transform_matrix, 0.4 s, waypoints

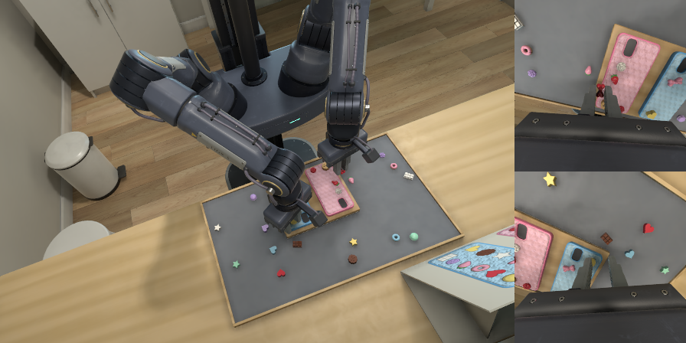R 528 -82 83, 0 0 -100, 51 -86 0, 26. L 431 91 80, 0 0 -100, 19 -98 0, 13. Base. Camera 880 -155 846, -57 5 -82, 31 94 -16
right matrix: 0.859 0.512 -0.004 0.528 0.512 -0.859 0.001 -0.082 -0.003 -0.003 -1.000 0.083; gripper: 0.026
left matrix: 0.981 0.195 -0.004 0.431 0.195 -0.981 0.001 0.091 -0.004 -0.002 -1.000 0.080; gripper: 0.013
base: 0.000 0.000 0.000

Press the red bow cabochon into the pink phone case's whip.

right matrix: 0.863 0.505 -0.004 0.595 0.505 -0.863 0.000 -0.140 -0.003 -0.002 -1.000 0.050
left matrix: 0.609 0.794 -0.002 0.495 0.794 -0.609 -0.002 0.042 -0.002 0.000 -1.000 0.081; gripper: 0.010
